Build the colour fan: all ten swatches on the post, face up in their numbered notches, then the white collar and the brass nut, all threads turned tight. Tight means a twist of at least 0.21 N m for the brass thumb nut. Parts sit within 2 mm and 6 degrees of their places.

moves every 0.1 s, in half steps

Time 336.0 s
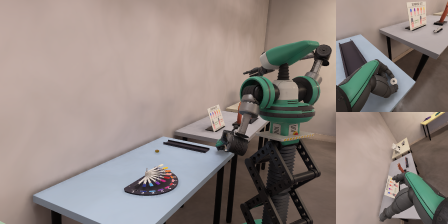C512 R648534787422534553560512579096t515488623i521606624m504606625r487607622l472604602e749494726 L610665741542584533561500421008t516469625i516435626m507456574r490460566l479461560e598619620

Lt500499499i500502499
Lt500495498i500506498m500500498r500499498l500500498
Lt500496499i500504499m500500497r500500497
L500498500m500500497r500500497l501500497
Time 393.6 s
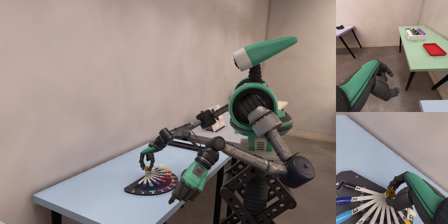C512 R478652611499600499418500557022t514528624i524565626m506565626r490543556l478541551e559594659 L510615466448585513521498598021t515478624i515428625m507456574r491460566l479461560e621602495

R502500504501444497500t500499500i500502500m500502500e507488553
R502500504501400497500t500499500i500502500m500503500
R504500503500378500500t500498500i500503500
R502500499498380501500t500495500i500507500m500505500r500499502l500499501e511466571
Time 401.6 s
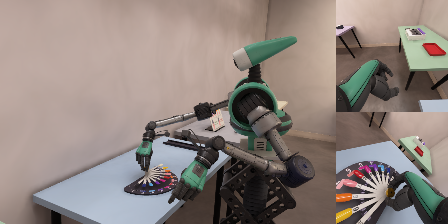C512 R478652611501600500480501402024t515527624i524565626m506566626r490540566l479539560e555584666 L510615466448585513521499598021t515478624i515428625m507456574r491460566l479461560e621602495

R500498500500438500500t500510498i499497499m500495498r500501499l500500498
R500498500500464500500t500515497i499495499m500493498r500500497
R500498500501500502500t500515496i499494498m500493497l501500497
R500500500501538502500t500515496r500500497
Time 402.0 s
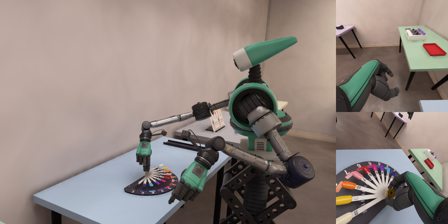C512 R478652611501600500497500400021t516528624i523565625m506564625r490540563l479539557e551582655 L510615466448585513521498598021t515478624i515428625m507456574r491460566l479461560e621602495

R501500502501562502500t500516496r500500497l501501497e531518592
R501500502500570500500r500500497
R502500499500574500500m500493498r500500497l500500498
R502500499498578501500t502514496m500492497r500501497l500500498e529508557
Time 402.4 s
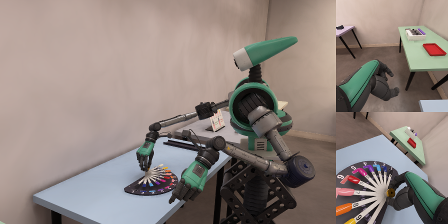C512 R478652611501600501449501414021t514529624i523565625m507566625r490540560l479540554e558584672 L510615466448585513521499598021t515478624i515428625m507456574r491460566l479461560e621602495

R502500499498582501500
R500500500500582500500e519512524
R500500500500582500500t503514496m499491497r500501498l500501498
R500500500500584500500
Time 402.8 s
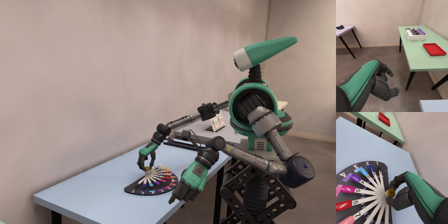C512 R478652611501600500411500455021t514530624i523565625m506565625r490541557l479540552e562586678 L510615466448585513521498598021t515478624i515428625m507456574r491460566l479461560e621602495

R500500500500596500500
R500500500500612500500r499501499l500501499
R498500501501624502500e486530420
R498500501503626501500t502512497m500493498l500501500
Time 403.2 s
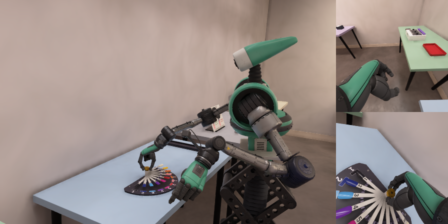C512 R478652611500600498405500530021t515529624i523565625m506565625r490542556l478542551e562593669 L510615466448585513521499598021t515478624i515428625m507456574r491460566l479461560e621602495

R499498503503592501500t501506499i500498500m500497499
R501500502502540499500t500501500i500501500m500501500r501499500l500499500
R501500502501474497500t500499500i500502500m500501500
R501502502501418497500i500502500m500502500e511486571
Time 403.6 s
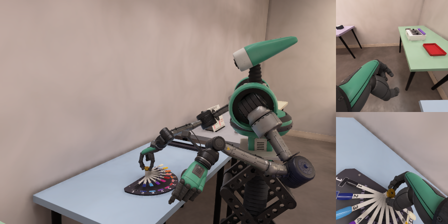C512 R478652611500600499409501543025t514527625i524566625m506567626r491541556l478541551e560595660 L510615466448585513521498598021t515478624i515428625m507456574r491460566l479461560e621602495

R502502504502386499500t500498500i500503500m500502500
R502502504501378497500t500497500i500504500m500504500
R503498501499386498500t500495500r500499504l500500501e503464559
R500498500497402499500l501499505
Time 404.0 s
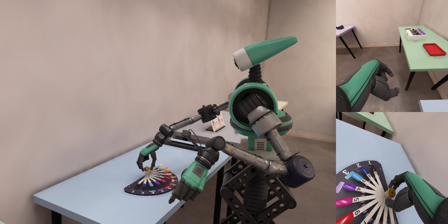C512 R479652611501600501407501464032t514523625i524570625m506570626r491540558l478541551e562589676 L510615466448585513521499598021t515478624i515428625m507456574r491460566l479461560e621602495

R498498501497412499500t501504500i500499500m500497500r499499509l501498509
R498498501497416499500t501507500i500496500m500494500r499500507e483474497
R498498501498418501500i500496500
R498498501498420501500t500506499i500496500m501494499
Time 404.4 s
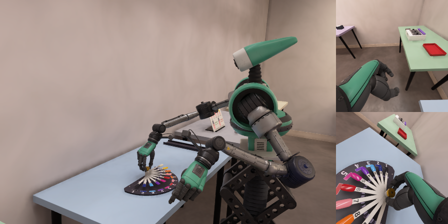C512 R478652611500600501442501419023t515528625i524567625m506566626r490540566l479539560e559584676 L510615466448585513521499598021t515478624i515428625m507456574r491460566l479461560e621602495

R497498499497422499500t500500499i500496500m501499499
R499498498499422498500t500501499i500499500m500498499
R500498500500424500500t500507498i500498499m500496498r500500499l500500499
R500496500500436500500t500513497i499496499m500494498r500500497l501500497
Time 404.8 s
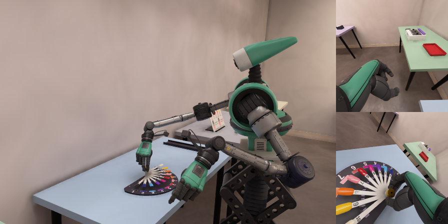C512 R478652611501600500491500400022t516529624i524566625m506565625r490540565l479539559e554583662 L510615466448585513521499598021t515478624i515428625m507456574r491460566l479461560e621602495

R502496499500462500500t500516496i499494498m500492497
R502498499500496500500r500500497l501501497
R500498500500534500500r500500497l501500497
R501498502501558502500t501515496l501500498e530516586
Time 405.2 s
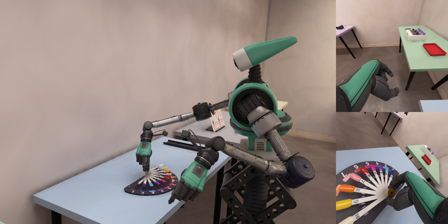C512 R478652611501600500486500401021t515529624i524565625m507565625r490540561l479539555e553583659 L510615466448585513521498598021t515478624i515428625m507456574r491460566l479461560e621602495

R501498502501570502500t501511498i500498500m500495499r500500497l500500498
R502500499500574500500l500500498
R502500499498578501500t502510498i499497499m499494498r500501497l500500498e530510559
R502500499498580501500t502511497i499496499m499493497l500501498
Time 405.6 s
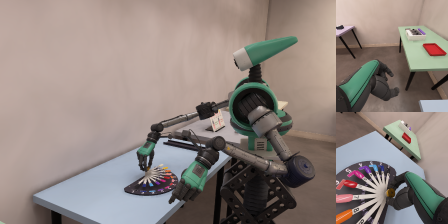C512 R478652611501600500439501421021t515530625i524565625m506565626r490540558l479539553e559584674 L510615466448585513521498598021t515478624i515428625m507456574r491460566l479461560e621602495

R502500499500582500500t503513496m499492497r500501498
R502500499500582500500t503514496i499495499r500501499l500501499
R500500500500582500500i499494498r500501499l500501499
R500500500500594500500
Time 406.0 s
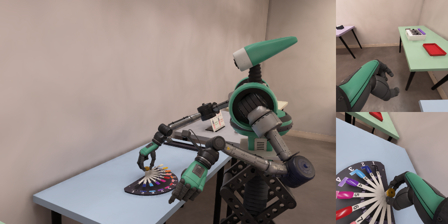C512 R478652611501600499406501467020t515530624i524565625m506565626r490542557l478541551e562586678 L510615466448585513521499598021t515478624i515428625m507456574r491460566l479461560e621602495

R500500500502612499500r499501499l500501499
R498500501503624501500r499501499
R498498501503628501500t502513496e478524401
R499498503503596501500t501506499i500498500m500497499
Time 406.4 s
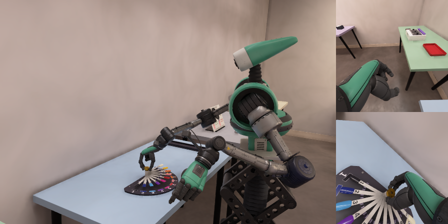C512 R478652611500600499412501547020t515530624i524565625m506565626r490542556l478542551e560593664 L510615466448585513521499598021t515478624i515428625m507456574r491460566l479461560e621602495

Rt500501500i500501500m500501500r501499500
Rt500499500m500501500
Rt500499500i500502500m500502500
R501500502t500499499i500503500m500503500
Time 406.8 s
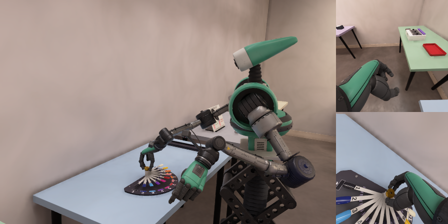C512 R478652611500600499417500556025t515527625i524567625m506567626r491541556l478542551e559593659 L510615466448585513521499598021t515478624i515428625m507456574r491460566l479461560e621602495

Rt500498499i500504500m500504500
Rt500495499i500504500m500504499r500498502l500498504
R500500500500492500500i500502500m500503500r500499506l500499503
R500500500500452500500t500497500r499499505l501498506
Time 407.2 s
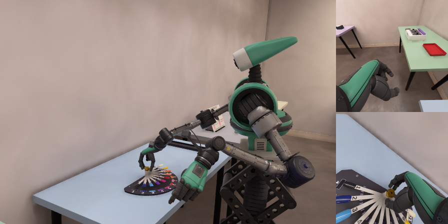C512 R478652611500600500415500552034t515522624i524571625m506571625r491540560l478540554e559593659 L510615466448585513521498598021t515478624i515428625m507456574r491460566l479461560e621602495

R502502499499408498500m501500500l501499504
R503502501499382498500r500501504l500500503e517474590
R503500501497378499500l500500502
R501498502498390501500t500501500r500501503
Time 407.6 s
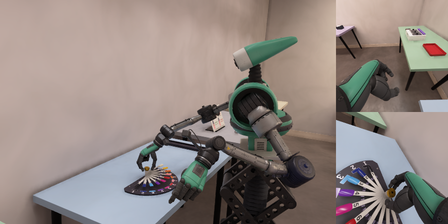C512 R479652611501600500403501476034t515522624i524571625m507571625r490541564l478539558e562589674 L510615466448585513521499598021t515478624i515428625m507456574r491460566l479461560e621602495

R500498500498404501500r500500502l500500502
R500498500497414499500t500503500i500498500m500497500
R498498501497418499500t500504500i500496500m500495500e483476493
R498498501497420499500m500495500l501500500
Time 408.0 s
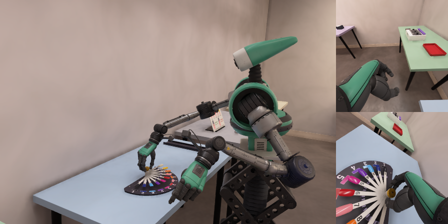C512 R479652611501600501434501425028t515525624i524568625m507568625r490541566l478539560e560584677 L510615466448585513521499598021t515478624i515428625m507456574r491460566l479461560e621602495

R498498501498420501500t500503500i500496500m500495500
R499498498498420501500t500503501i500496501m499500500
R499498498500422500500t500503500i500496500
R500498500500424500500t500499500i500499500m500499500
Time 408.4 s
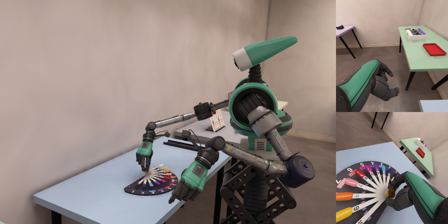C512 R478652611501600500483501401024t515527625i524565626m506567625r490541566l479539559e555584666 L510615466448585513521499598021t515478624i515428625m507456574r491460566l479461560e621602495

R500498500500444500500t500505499i499498499m500496499
R500498500500472500500t500510497i499495498m500493498r500500497l500500497
R499500503502512499500t501515496i499494498m500493497
R499500503503548501500r500500497
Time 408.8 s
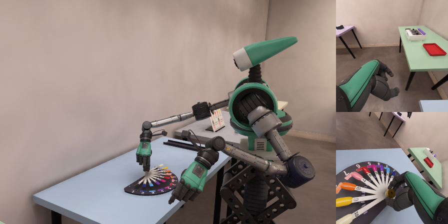C512 R478652611501600500498500400021t516528624i524564625m506564625r490541564l479539557e552582656 L510615466448585513521498598021t515478624i515428625m507456574r491460566l479461560e621602495

R501500502501568502500i499494499m500493498r500500497l501500498e533516595
R503500501498574501500l501501498
R503500501498576501500r500500497l501501498
R502502499500578500500m500492497r499500497l500500498e526506550
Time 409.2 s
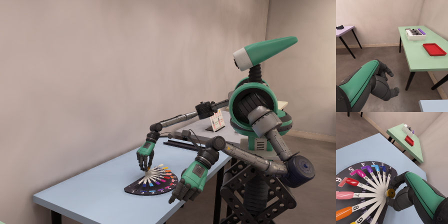C512 R478652611501600500444501417020t515529624i524564625m506565626r491541560l479540554e558584673 L510615466448585513521499598021t515478624i515428625m507456574r491460566l479461560e621602495

R502502499500578500500
R503502501500580500500i499494498r500501497l500500498
R503502501501580502500
R501502502503586501500
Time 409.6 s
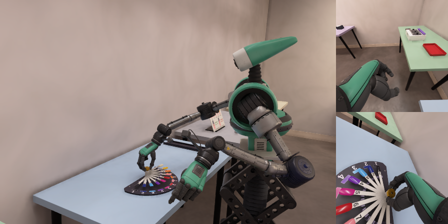C512 R478652611501600499409500459020t514529624i524564625m506565625r490541557l479540552e561585678 L510615466448585513521498598021t515478624i515428625m507456574r491460566l479461560e621602495

R501502502502600499500t503512497r499501499l500501499
R501502502502616499500
R501500502503626501500
R501500502503620501500t502509498i499495499m500494498r500501499e478520401
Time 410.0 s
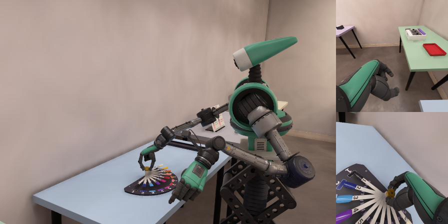C512 R478652611500600498407501537020t515529624i524564625m506565625r490542556l478541551e561592667 L510615466448585513521499598021t515478624i515428625m507456574r491460566l479461560e621602495

R501500502503576501500t500503499i500498499m500498499r501500500
R503500501501524502500t499500500i500501500m500501500
R503502505489478505500t500499500i500502500m500501500r500499500
R504502507476450510500t500498500i500502500m500502500
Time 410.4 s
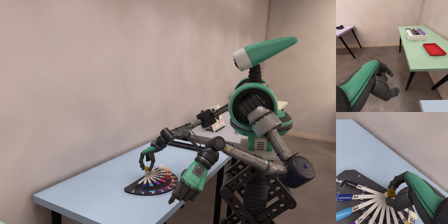C512 R478652611497600494412501547024t515527624i524566625m507566626r490541556l478541551e560594662 L510615466448585513521498598021t515478624i515428625m507456574r491460566l479461560e621602495

R505502509463430510500t500498500i500502500m500502500
R502502508455422509500t500495500i500506500m500506500r500500502l500499501e543490597
R499500507458428506500i499506500r500499504
R496498506462440501500m500503500r500499503l500498505
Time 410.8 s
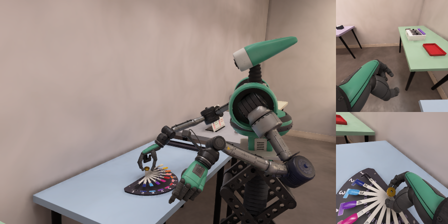C512 R479652611502594466400502498035t515523624i524572625m507572626r490541559l478540552e568592680 L510615466448585513521499598021t515478624i515428625m507456574r491460566l479461560e621602495

R494498505473458500500i500501500r500499506
R494496505486480503500i500499500
R498498501494494501500r500500504l501500502
R500500500l501500502
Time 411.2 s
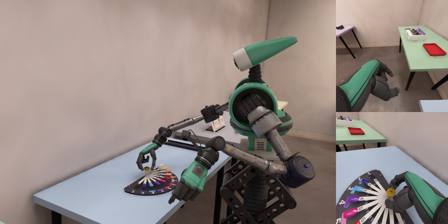C512 R478652611507590458401500484035t515522624i524572625m507572626r490540564l479539557e568591682 L510615466448585513521499598021t515478624i515428625m507456574r491460566l479461560e621602495

Rr500500502
Rl500500502
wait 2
R498498501501500502500t500503500i500497500m500496500
R496496502t500504500i500495500m500494500
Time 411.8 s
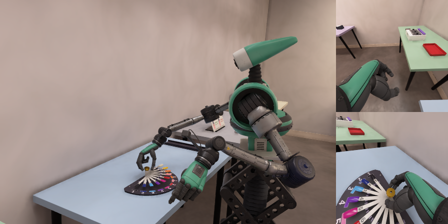C512 R478652612507590458401500484034t515522624i524571625m507571626r490540566l479539559e568591682 L510615466448585513521499598021t515478624i515428625m507456574r491460566l479461560e621602495

R496496502t500504500i500495500m500494500
Rt500504500i500495500m500494500
Rt500504500i500495500m500494500
Rt500499500i500495500m500494500
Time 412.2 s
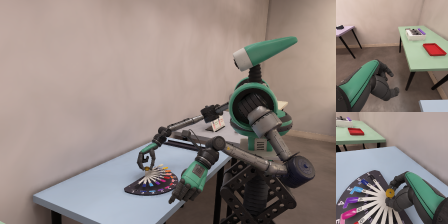C512 R478652612507591458401500484024t515526624i524565626m507564626r490540566l479539559e568590682 L510615466448585513521499598021t515478624i515428625m507456574r491460566l479461560e621602495

R500498500500502500500t500505499i500497499m500496498
R502500499500504500500t501519494i499492497m499491495r500501498l500501498
R504500500500510500500t503531489i498487495m499486493r500500497l501500497
R503498501500516500500t504534487i497485495m499484493l501500497
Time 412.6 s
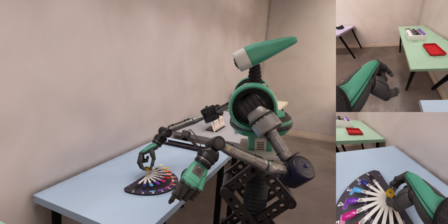C512 R478652612505591458401500487020t515528624i524563625m506563625r490540564l479539558e568591682 L510615466448585513521499598021t515478624i515428625m507456574r491460566l479461560e621602495

R503498501500526500500i497484494m499483492r500500497l501501498
R502498499500534500500r500500497l500500498e513516498
R504498498500540500500r500500497l500500498
R504498498501540502500i498483494r500500497l500500498
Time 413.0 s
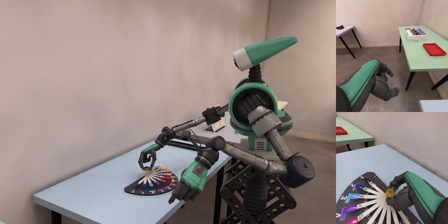C512 R478652612497591458400501509019t514529624i523564625m506562625r491540561l479539555e571594682 L510615466448585513521499598021t515478624i515428625m507456574r491460566l479461560e621602495

R504498498501536502500
R502496499501530502500r500501497l500501498
R501496497500524500500
R499496498498518501500
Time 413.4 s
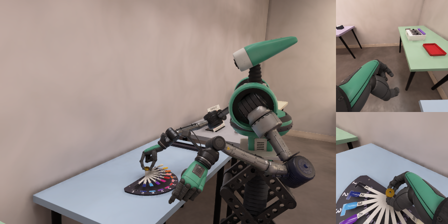C512 R478652612487591460405500531019t514529624i525563625m506562625r491541558l479540552e573599679 L510615466448585513521499598021t515478624i515428625m507456574r491460566l479461560e621602495

R499496498499510503500t505531487r499501499l500501499
hold
hold
Rt506531487r500501499
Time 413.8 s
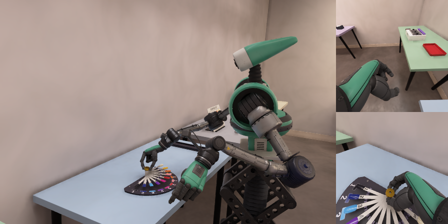C512 R478652612485590460407500536019t514529624i525563625m506562625r490541557l478541551e574600678 L510615466448585513521499598021t515478624i515428625m507456574r491460566l479461560e621602495

Rt503518494i498491497m500491496
Rt500502500i500499500m500499500r500499500
Rt500499500i500501500m500501500r500499501
Rt500499500i500502500m500501500
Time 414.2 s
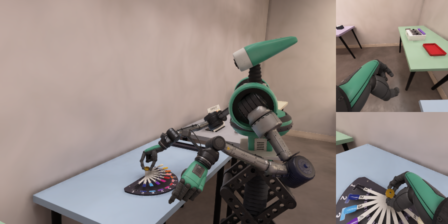C512 R478652612484590460407500536023t514526624i525564625m506563626r490541557l478542551e574600678 L510615466448585513521499598021t515478624i515428625m507456574r491460566l479461560e621602495

Rt500500499i500502499m500502499
Rt500499499i500503500m500502499
Rt501495500i500507500m500508499r500500502l500499501
Rt502494501r500499504l500499503
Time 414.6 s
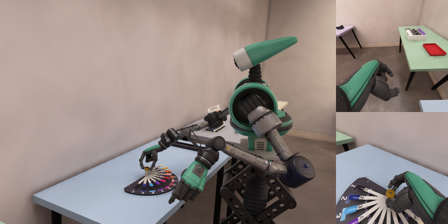C512 R478651612484590460406499535032t514523624i525570625m506569625r490541558l478541552e573600678 L510615466448585513521499598021t515478624i515428625m507456574r491460566l479461560e621602495

Rt501497500i499504500m501505500l500499503
Rt501500500r500500506l501499506
Rt500501500l501499504
Rl501499504
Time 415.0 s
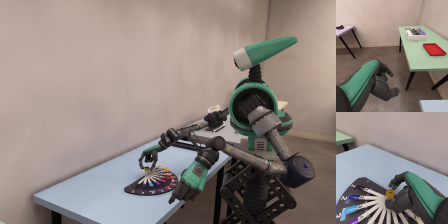C512 R478651612484590460406499535036t515521624i524572625m506572625r490540565l479539558e574600678 L510615466448585513521499598021t515478624i515428625m507456574r491460566l479461560e621602495

R499500498511502495500r500500502l500500502
R496498493531506486500l500500501e458480466
R495494487550508479500
R495494487558506477500
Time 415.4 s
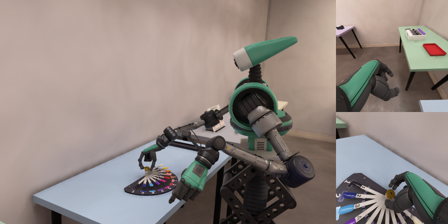C512 R478651611493598483408500539036t515521624i524572625m507572625r490540566l479539559e567597672 L510615466448585513521499598021t515478624i515428625m507456574r491460566l479461560e621602495

R497494490549502482500
R498496496527500491500
R501498502509500495500
hold
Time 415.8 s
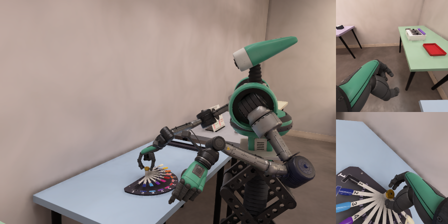C512 R478651611500600500408500539036t515521624i524572625m507572625r490540566l479539559e560594663 L510615466448585513521499598021t515478624i515428625m507456574r491460566l479461560e621602495

hold
R499502498498456501500t500502500
R499504498498412501500t501506499i500498500m500497500r500500499l500500499e513482570
R500502504500392500500t500502500i500500501m500499500r499500500l501500500
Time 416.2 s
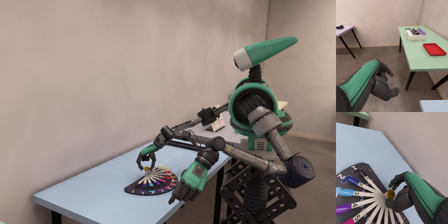C512 R478652611500600500400500502032t515525624i524571625m507571625r490540566l479539559e562592669 L510615466448585513521498598021t515478624i515428625m507456574r491460566l479461560e621602495

R502500504500392500500t500499500i500499500r500500501l500500501
R501498502497400499500r500500501l500500501
R500498500497412499500e489466519
R498498501498418501500t500503500i500497500m500497500
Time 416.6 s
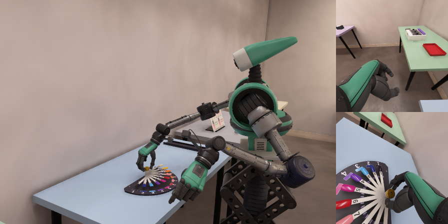C512 R478652611501600501420501440033t515523624i524571625m507571625r490540566l479539560e561586677 L510615466448585513521499598021t515478624i515428625m507456574r491460566l479461560e621602495

R498498501498420501500t500504500i500496500m500495500
R498498501498420501500t500504500i500496500
R497498499498420501500t500504500i500496500m500495500
R499498498500422500500i500496500m500495500
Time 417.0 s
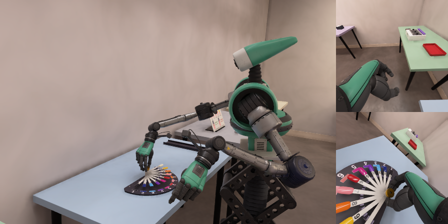C512 R478651611500600500464500407024t515527624i524566625m507565625r490540566l479539560e557585671 L510615466448585513521499598021t515478624i515428625m507456574r491460566l479461560e621602495

R499498498500424500500t500499500i500501500m500495500
R500498500500434500500t500501500i500499500m500500499
R500498500500458500500t500508498i499496499m500499499r500500498l500500499
R501498502500492500500t501514496i499493498m500497498r500500497l501500497
